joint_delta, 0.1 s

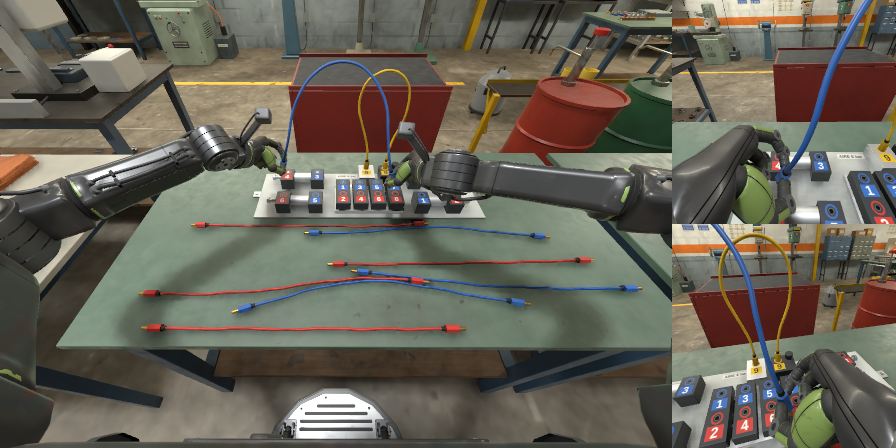R joints 94 46 -103 108 -143 55 -55, 594 -134 136, 34 50 -79, 87 -50 6, 3, tips 19 33 107, 18 58 107, 6 45 62, -10 43 55, -22 42 51. L joints 81 43 -83 92 51 -48 90, 641 134 136, 22 -54 -81, -95 -31 -5, 1, tips 16 -35 106, 25 -57 108, 7 -45 62, -10 -43 55, -22 -42 51. Torso joints 411. Base. Head 0 49. Camera 102 0 527, 66 0 -75, 0 -100 0

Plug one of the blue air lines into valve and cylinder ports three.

R478449503413484463502497t501516491i503486491m500500500r500499500l501500500 L504426487352567573398499t504482489i497516489m500500500r500500500l500500500 T498 B500500500
